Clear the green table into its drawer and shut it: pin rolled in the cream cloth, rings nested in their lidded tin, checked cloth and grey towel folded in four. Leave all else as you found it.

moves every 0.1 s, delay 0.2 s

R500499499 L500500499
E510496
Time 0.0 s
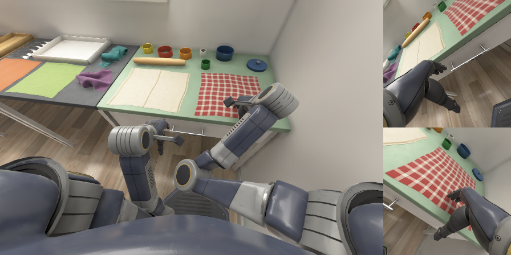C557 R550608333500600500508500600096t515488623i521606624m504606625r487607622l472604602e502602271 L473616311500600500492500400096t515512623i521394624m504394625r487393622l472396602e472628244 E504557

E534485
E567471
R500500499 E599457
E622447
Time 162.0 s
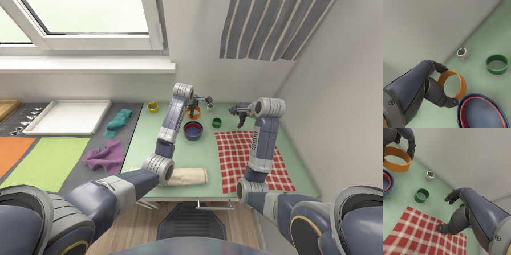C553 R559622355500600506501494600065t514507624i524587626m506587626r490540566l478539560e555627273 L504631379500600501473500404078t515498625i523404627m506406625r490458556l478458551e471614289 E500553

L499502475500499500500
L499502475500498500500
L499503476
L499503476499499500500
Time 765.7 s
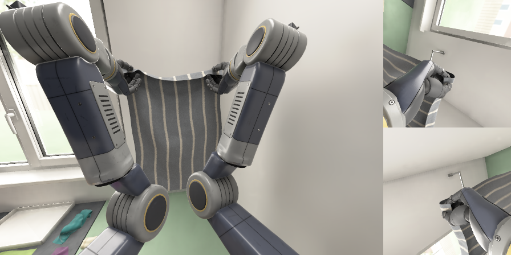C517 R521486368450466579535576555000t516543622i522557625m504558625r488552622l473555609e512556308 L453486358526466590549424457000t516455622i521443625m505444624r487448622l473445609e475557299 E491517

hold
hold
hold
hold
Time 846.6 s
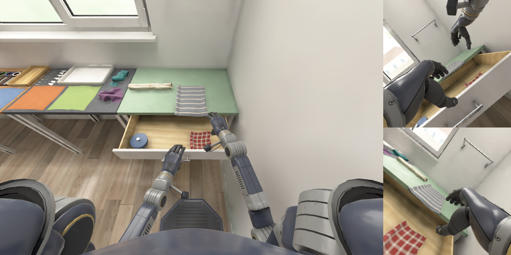C554 R526642358484581557479441578076t515502624i521592625m504592625r488593622l472594607e558632236 L490655318521576561475565428073t515497624i521409626m504409626r488409621l472407608e444617199 E500554

R500499500
hold
hold
B504501500
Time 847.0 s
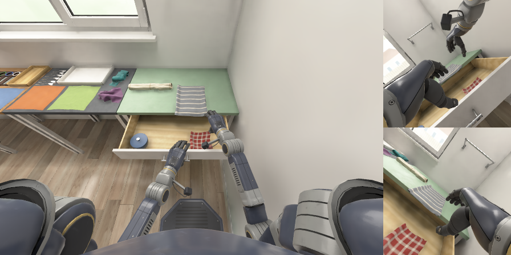C554 R524642359484581557479441578076t515502624i521592625m504592625r488593622l472594607e557632237 L492652319523577560473564428075t515498624i521408625m504408626r488407621l472406608e444618200 E500554

B512504500
B523507500
B534510500
B544512500
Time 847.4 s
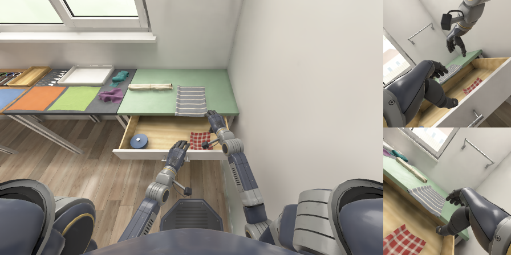C554 R524642360484581557479441578076t515502624i521592625m504592625r488593622l472594607e556632238 L492652320523576560473565429075t515498624i521408625m504408626r488407621l472406608e443618201 E500554

B551515499
B556516499
B559517499
B559518500
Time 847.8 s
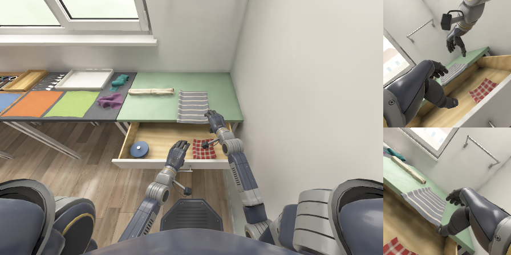C554 R524642360484581557479441578076t515502624i521592625m504592625r488593622l472594607e557632237 L492652320523577560473564428075t515498624i521408625m504408626r488407621l472406608e443618200 E500554

B558518500
B555516499
R500499498 B550514499
B542512500
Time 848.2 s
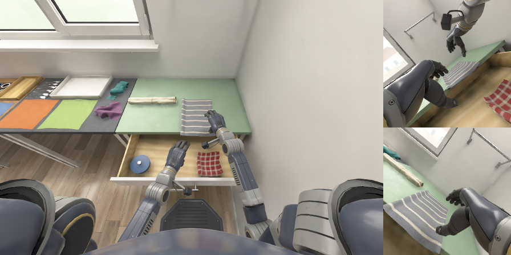C554 R525642359484581557479441578076t515502624i521592625m504592625r488593622l472594607e556632239 L493652319523577560473564428075t515498624i521408625m504408626r488407621l472406608e443618202 E500554

B533510500
B522507500
B511503500
hold
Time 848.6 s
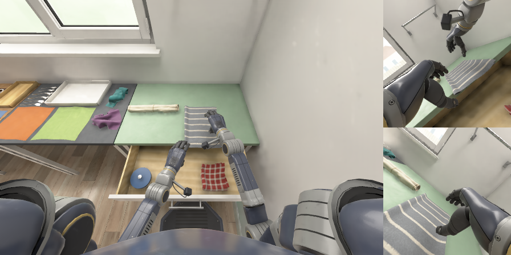C555 R525642359484581557479441578076t515502624i521592625m504592625r488593622l472594607e557632236 L493652319523577560473564428075t515498624i521408625m504408626r488407621l472406608e443618199 E500554

hold
hold
L500500501
hold
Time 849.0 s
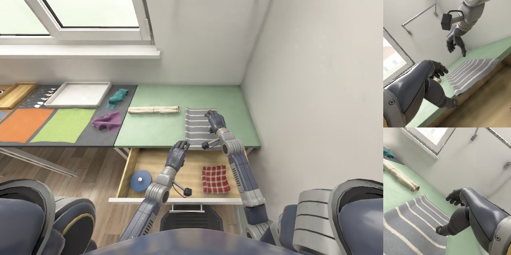C554 R525642359484581557479441578076t515502624i521592625m504592625r488593622l472594607e557632236 L492652319523577560473564428075t515498624i521408625m504408626r488407621l472406608e443618200 E500554

hold
hold
hold
hold
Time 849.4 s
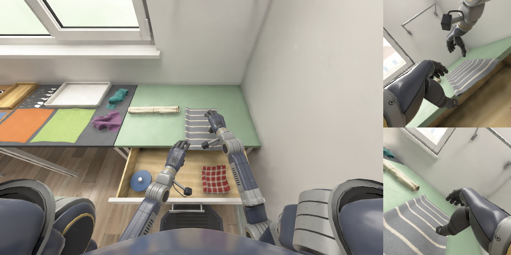C554 R525642359484581557479441578076t515502624i521592625m504592625r488593622l472594607e557632236 L493652319523577560473564428075t515498624i521408625m504408626r488407621l472406608e444618200 E500554

R502500499
R508501497501501499500
R515503494503502497500
R520504490504503496500e513497485
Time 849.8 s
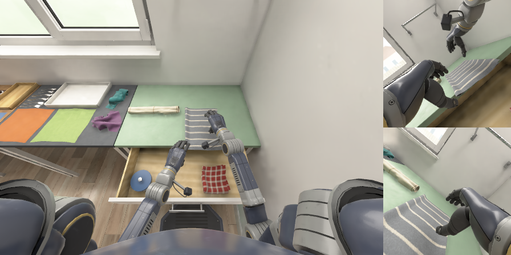C554 R525642360484581557479441578076t515502624i521592625m504592625r488593622l472594607e557632237 L493652319523577560473564428075t515498624i521408625m504408626r488407621l472406608e443618200 E500554

R524506486503503496500e513495480
R526509480503503497500e515493475
R523512474503502498500e514490469
R520513470502503498500
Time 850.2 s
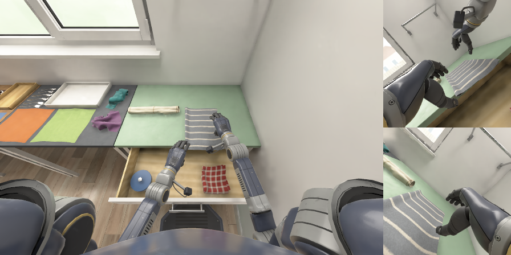C554 R535645355492579561479439576076t515502624i521592625m504592625r488593622l472594607e564630227 L493652319523577560473564428075t515498624i521408625m504408626r488407621l472406608e443618200 E500554

R515513467501503500500
R509513465500503502500
R503510466500502503500
R499508469500502504500
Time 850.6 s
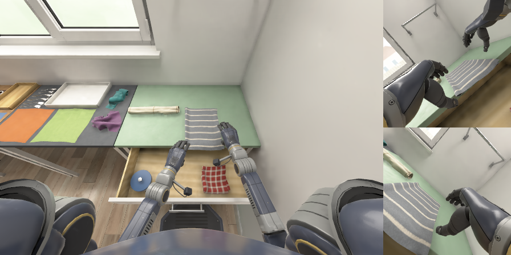C554 R543650342495577564482437575076t515502624i521592625m504592625r488593622l472594607e566624212 L492652319523577560473564428075t515498624i521408625m504408626r488407621l472406608e443618200 E500554

R497506475500502505500
R496503481499502504500
R497501488499501503500
R498500495
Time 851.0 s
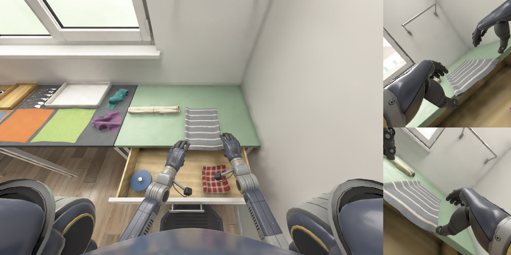C554 R542653330492576564489435576076t515502624i521592625m504592625r488593622l472594607e563619201 L493652320523577560473564428075t515498624i521408625m504408626r488407621l472406608e443618200 E500554

hold
hold
hold
hold
R500506501 L502507506
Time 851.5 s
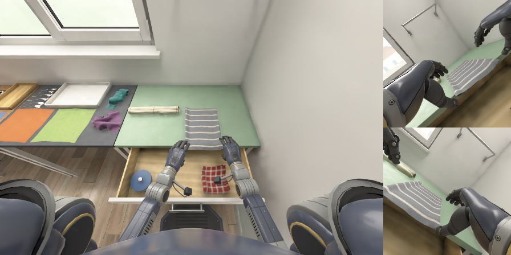C554 R542654327491577564490436576076t515502624i521592625m504592625r488593622l472594607e562618200 L492652320523577560473564428075t515498624i521408625m504408626r488407621l472406608e443618200 E500554

R500513502 L504515513
R500516502 L504518517
R500515503 L504517517
R500515503 L504517516
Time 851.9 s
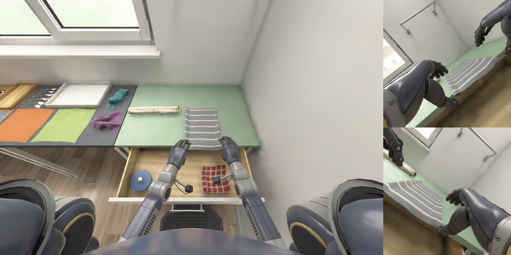C554 R542658328491577564490436576076t515502624i521592625m504592625r488593622l472594607e562619202 L494657324523577560473564428075t515498624i521408625m504408626r488407621l472406608e444621205 E500554

R500515502 L504517514
R500514502 L503515509
R500513503 L501513505
R500513503 L500513503
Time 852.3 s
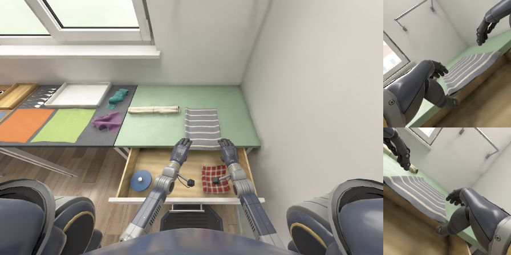C554 R542665329491577564490436576076t515502624i521592625m504592625r488593622l472594607e562621204 L496665330523577560473564428075t515498624i521408625m504408626r488407621l472406608e446625212 E500554

R500513503 L500513503
R500513503 L500513503
R500512503 L501512503
R500510501 L500511501
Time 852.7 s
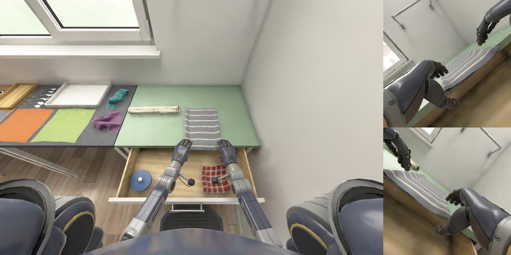C554 R542670331491577564490436576076t515502624i521592625m504592625r488593622l472594607e562622207 L496670332523577560473564428075t515498624i521408625m504408626r488407621l472406608e445626215 E500554

R500508500 L500508500
R499508499 L500507500
R499507499 L500507500
R500504499 L499504499
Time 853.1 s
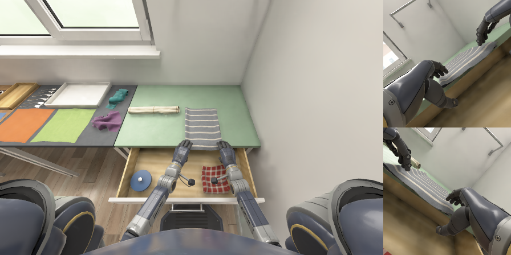C554 R542675332491577564490436576076t515502624i521592625m504592625r488593622l472594607e562624209 L496675333523577560473564428075t515498624i521408625m504408626r488407621l472406608e445628217 E500554

R500501500
L500500499
hold
hold
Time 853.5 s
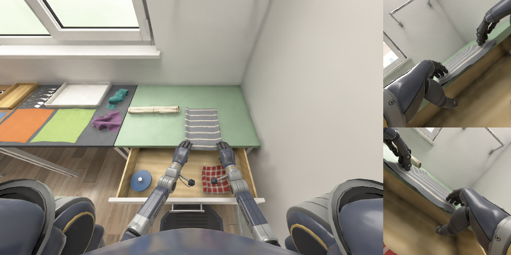C554 R542676332491577564490436576076t515502624i521592625m504592625r488593622l472594607e562624210 L496676332523577560473564428075t515498624i521408625m504408626r488407621l472406608e445628218 E500554

hold
R500501499 L500501499500499500500
R500503499501500499500 L500503499
R500504499 L500504499
R499503499t500503500i500496500m500497500r500496500l500497501 L500503500t500497500i500504500m500504500r500504500l500503501
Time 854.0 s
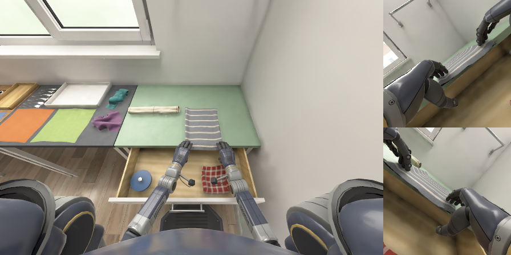C554 R542676332491577563490436576076t515502624i521592625m504592625r488593622l472594607e562624210 L496676332523577560473564428075t515498624i521408625m504408626r488407621l472406608e446628218 E500554

R499501500502501501500t500506500i500498500m500499500r500494500l500495502 L500501501502500500500t500494500i500502500m500501499r500506500l500505502
R499500501504501501500t500503500i500498500m500497500r499498500l500498501 L501499502504500499500t500496500i500502500m500503500r500503500l500502501
R499499502504500500500t500504500i500495500m500495500r499496500l500496501 L501499502505500499500t500496500i500505500m500505500r500504500l500503501
R499498503504499500500t500505500r500495500l501495500 L501499502504500499500t500495500r500505500l500505500
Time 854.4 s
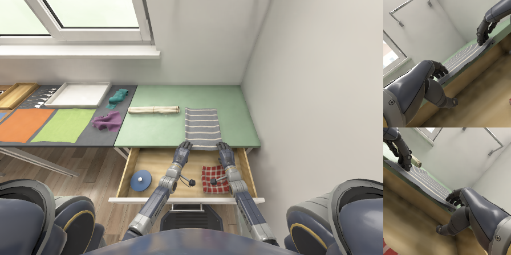C554 R542678332492575566491434574070t515505624i521590625m504591625r488589622l472591609e560624210 L496678333523575562474566429070t515495624i521410625m504410625r488411621l472410609e446628219 E500554

R500498503505500501500i500495500m500495500 L501498502504500498500t500495500i500505500m500505500r500505500
R500498502505500501500t500505500i500495500m500495500r500495500l500496500 L501498503504500498500t500495500i500505500m500505500r500505500l500504500
R499498502505500500500t500504500i500495500m500495500r500495500l500495500 L501498503505500498500t500496500i500505500m500505500r500505500l500505500
R499498503505500500500t500504500i500495500m500492500r500495500l500495500 L501498502505500498500t500496500i500505500m500505500r500505500l500505500
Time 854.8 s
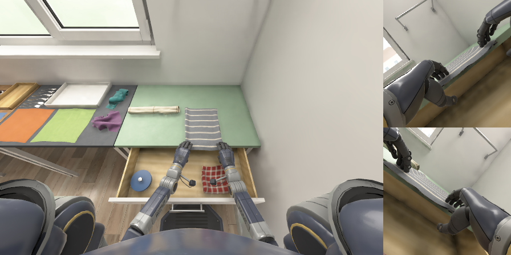C554 R542677333491571570491429570061t515510624i521586625m504586625r488585622l473585609e560625211 L497677334524571566475570433060t515490624i521415625m504415625r488416621l472415609e446629220 E500554

R499499503504500501500t500504500i500495500m500495500r500495500l500495500 L501499502504500498500t500496500i500505500m500505500r500505500l500504500
R499499502504500501500t500504500i500495500m500495500r500495500l500495500 L501499502504500499500t500496500i500505500m500505500r500505500l500504500
R500498502t500504500i500495500m500495500r500495500l500495500 L501498502503500499500t500496500i500505500m500505500r500505500l500505500
R500498501502500500500t500504500i500495500m500495500r500495500l500495500 L500498502t500496500i500505500m500505500r500505500
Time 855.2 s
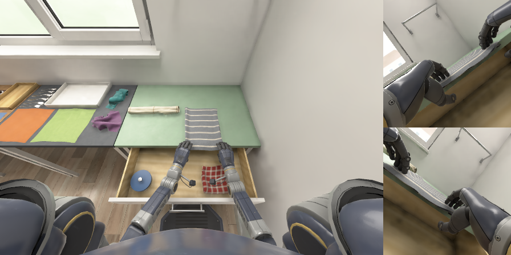C554 R541676335491566575491425565050t515514624i521579625m504578626r488579622l473580609e560626213 L497676336526566570477575438049t515485624i521421625m504421625r488422621l472420609e445629222 E500554

R499498501t500504500i500495500m500495500r500495500 L500498501501500500500t500496500i500505500m500505500r500504500l500504500
R499498501501500500500t500504500i500495500m500494500r500495500l500496500 L500498501t500496500i500505500m500505500r500505500l500504500
R500498501t500504500i500495500 L500498501501500500500t500496500i500504500m500504500
R500498500501500500500t500504500i500495500m500495500r500496500l500496500 L500498501501500499500t500496500i500505500m500505500r500504500l500504500
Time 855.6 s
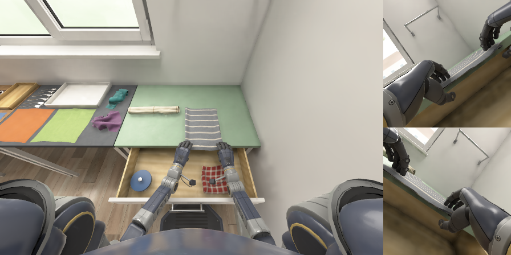C554 R541675336491563577492423563039t515519624i521573625m504573626r488572622l473574609e560626214 L498675337527564572478577440038t515481624i521427625m504427625r488428621l472425609e445630223 E500554

R500498500t500504500 L500498500501500499500t500496500
R500499501501500500500t500504500i500496500m500495500r500496500l500496500 L500498500t500496500i500504500m500504500r500504500l500504500
R499499501t500504500m500496499 L500498500501500500500t500496500i500503500
R499498501t500505500i500495500m500495499r500496500l500496500 L500498501t500496500i500504500m500504500r500504500l500504500
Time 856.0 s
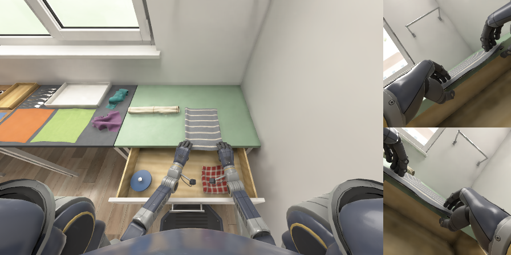C554 R541674336491562578492422562029t515524624i521567626m504568626r488567622l472569609e560627215 L498675337527562573478578441027t515476624i521433626m504433626r488433621l472431609e445630224 E500554

R500498501498500500500t499505500 L501498501498500501500t500495500
R500497501495500500500t499505500i500496500m500495500r500496500l500497500 L501497501495500502500t500498499m500501499r500506500l500506500
R500497501493500499500t500502500i500498500m500499500r500497500l500497500 L500497501494500502500t500492498i500506499m500503499r500507500l500507500
R500497501493500499500t501507498i500494498m500497499r500494500l500494500 L500496501493500502500t500496500i500505500m500505500r500503500l500503500
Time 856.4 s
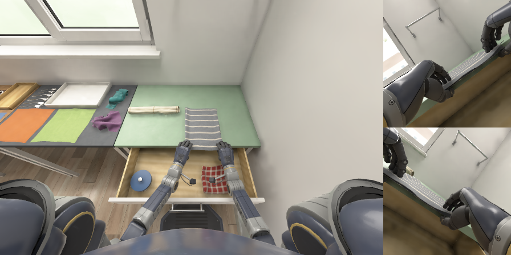C554 R541674337491563577492423563019t515530624i521563626m504564625r488563622l472565609e560626214 L498674338527564572478577440018t515470624i521437626m504437626r488437621l472435609e446630224 E500554

R499497501493500499500t501515495i500490497m500495498r500494500l500494500 L501496501493500502500t500498501
R499496501493500499500t502519493i499488496m500494498 L501497501494500503500t500499501i500503500m500504500r500501500l501501500
R500497501493500499500t501514495 L500497501494500503500m500501500r500502500
R500498500492500499500t501509497m500497499 L500497500493500502500t500492498i500506498m500503499r500507500l500507500
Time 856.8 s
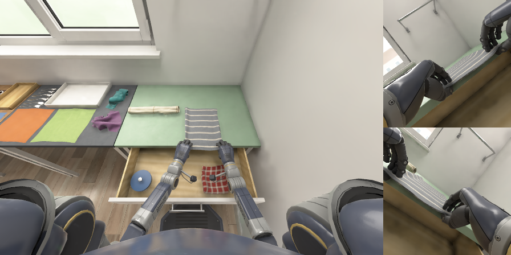C554 R541673338491571570491430571004t516540622i521558625m504560624r488557622l472559609e560626213 L498673339524572565475570433010t515467624i521441626m504441625r488441622l472439609e447629222 E500554

R500498501492500499500i500491497m500497499r500499500l500499500 L501497500492500502500t501485495i500510497m500505498
R500498501492500499500t501509497i500490497m500496499r500498500l500498500 L501497501493500503500t502482493i499512496m500506498r500505500l500505500
R500498501493500499500 L501498500493500503500
R500498501493500499500 L501499500493500502500i499511496r500502500
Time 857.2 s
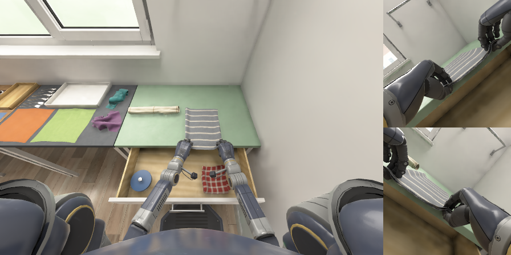C554 R541672338492579561490439578000t516543621i521557625m504558624r488555622l472557609e561626214 L499672339521579557473561426002t516461623i521444625m504444625r488447622l472446609e451629221 E500554

Rt501510496i499489496m500496498r500498500l500499500 L500499500t502484494m501505498l500501500
L499500500498500501500r500502500
Li499512496l500501500
Rm500496499 Ll500501500
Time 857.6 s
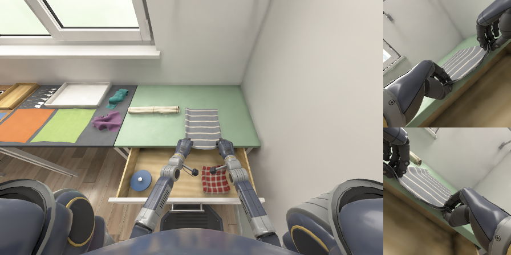C554 R541671338493584555489445583000t516543621i521557625m504558624r488553622l472555609e561626214 L499671339519584551471555422001t516460623i521444625m504445625r488449622l472447609e455629221 E500554

R500500499 Lm500505498
Rl501499500 Lr500501500l500501500
Rt501511496m501495498 Lt501483493
Lm500505498
Li499512495
hold
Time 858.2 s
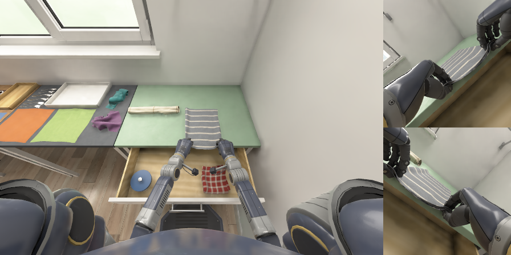C554 R541671338493583555489445583000t516543622i521557625m505558625r487552622l473554609e561626214 L499671339519584551471554421001t515461623i520445626m504446625r488451622l472449609e455629221 E500554

Ri500488496r500499499
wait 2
Rr500499500l500499500 Le496501501
hold
R500497499 L499499499e496501500
R500494499 L499495498e496500499
R500492500t501512495 L499493498
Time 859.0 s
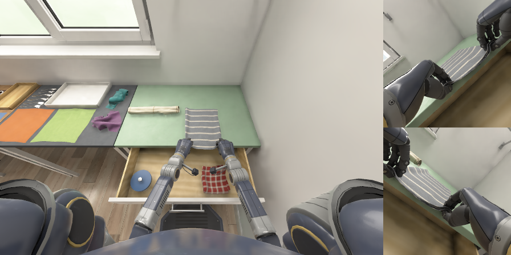C554 R541671338493583555489445583000t517543622i522557625m505557625r487552622l473553609e561626214 L499671339519584551471554421001t515461623i520445626m504446625r488451622l472449609e454629221 E500554

R500490500 L499492498t502484494
R500490499 L499490498
R500489499 L499489498
R500486498499500500500 L499486498499500500500
